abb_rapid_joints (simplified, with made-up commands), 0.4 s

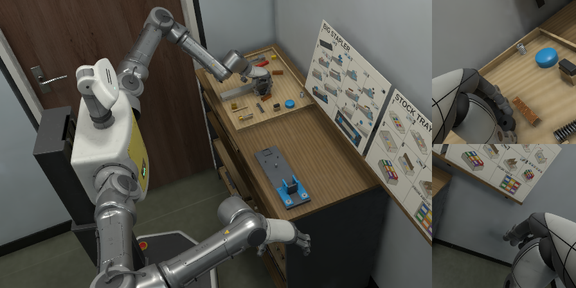R joints 48 104 -39 111 -91 59 -150, 532 -421 254, 0 0 -100, 100 -1 0, 104, tips 9 -10 133, 25 112 135, 7 113 135, -11 113 131. L joints 58 89 -91 111 35 -39 87, 607 500 24, 0 0 -100, -96 -27 0, 22, tips 15 -30 134, 25 -68 136, 6 -68 136, -11 -43 71. Torso joints 712. Base. Camera 442 -1109 1428, -4 69 -72, 99 -9 -13
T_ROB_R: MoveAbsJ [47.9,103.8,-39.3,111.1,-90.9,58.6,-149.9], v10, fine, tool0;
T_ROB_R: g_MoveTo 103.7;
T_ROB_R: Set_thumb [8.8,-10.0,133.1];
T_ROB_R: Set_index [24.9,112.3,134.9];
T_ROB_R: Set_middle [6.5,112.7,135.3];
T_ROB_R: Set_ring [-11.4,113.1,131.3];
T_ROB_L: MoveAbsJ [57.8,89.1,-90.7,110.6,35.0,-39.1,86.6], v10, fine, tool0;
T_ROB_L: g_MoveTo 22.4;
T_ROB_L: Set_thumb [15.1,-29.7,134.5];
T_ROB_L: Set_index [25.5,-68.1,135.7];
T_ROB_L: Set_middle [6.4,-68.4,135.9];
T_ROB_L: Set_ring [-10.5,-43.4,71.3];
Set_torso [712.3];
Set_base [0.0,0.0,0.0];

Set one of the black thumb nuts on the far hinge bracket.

T_ROB_L: MoveAbsJ [57.7,89.0,-90.7,110.6,34.9,-39.1,86.7], v10, fine, tool0;
T_ROB_L: g_MoveTo 5.1;
T_ROB_L: Set_thumb [16.5,-46.6,129.6];
T_ROB_L: Set_index [24.7,-60.9,133.4];
T_ROB_L: Set_middle [6.5,-61.3,132.6];
T_ROB_L: Set_ring [-10.5,-43.4,68.3];
Set_base [0.0,0.1,0.0];
